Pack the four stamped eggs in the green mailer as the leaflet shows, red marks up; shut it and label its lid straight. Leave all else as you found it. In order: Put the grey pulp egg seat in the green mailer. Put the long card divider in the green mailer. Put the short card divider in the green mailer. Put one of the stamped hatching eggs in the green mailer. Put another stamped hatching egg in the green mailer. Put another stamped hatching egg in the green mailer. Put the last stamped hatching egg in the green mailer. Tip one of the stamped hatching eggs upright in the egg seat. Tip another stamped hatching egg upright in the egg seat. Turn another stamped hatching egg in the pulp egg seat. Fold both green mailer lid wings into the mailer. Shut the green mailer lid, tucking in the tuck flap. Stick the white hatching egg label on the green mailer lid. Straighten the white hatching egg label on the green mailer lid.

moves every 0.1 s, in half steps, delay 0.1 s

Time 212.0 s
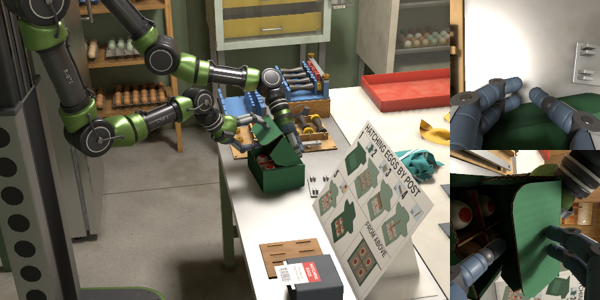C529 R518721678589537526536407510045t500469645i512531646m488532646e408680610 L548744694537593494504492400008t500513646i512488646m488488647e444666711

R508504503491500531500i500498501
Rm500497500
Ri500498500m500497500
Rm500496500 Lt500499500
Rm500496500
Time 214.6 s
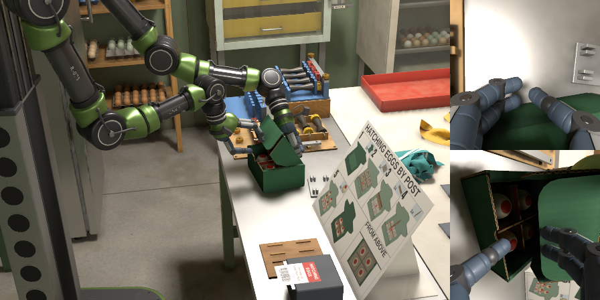C529 R513726677572567520564425517028t500478643i512524645m488523645e414678614 L548744694537593494504492400007t500513646i512488646m488488647e444666711

R513464503490500534500t500516495i500486497m500486497
R513466504492500529500t500513496i500488497m500488497
R515470504494500523500i500492498m500491498
R515474504495500516500t500507499i500493499m500492499
R517478503496500511500
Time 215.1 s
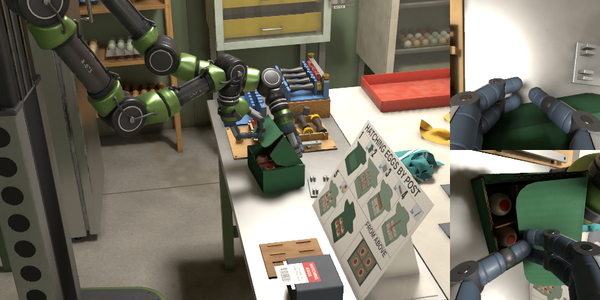C529 R515720678555582515579442522000t500498637i512507641m488506641e427672622 L548744694537593494504492400007t500513646i512488646m488488647e444666711

R514484502t500500502i500499501m500499501
R512488501500500500500t500488507i500509505m500508505
R505496502503500492500t500488507i500508505m500509505
R503500501505500484500t500490505
R500506500506500477500i500505503m500506502
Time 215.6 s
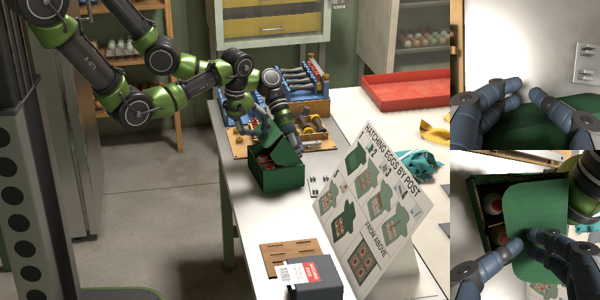C529 R518717678555582515580443522005t500488645i512511645m488510646e431669624 L548744694537593494504492400007t500513646i512488646m488488647e444667711

R497508499507500474500m500505501
R496504497507500474500i500504501m500505501
R496502497507500474500i500504501m500503501 Lt500501500
R496502497507500474500
R495502498507500474500
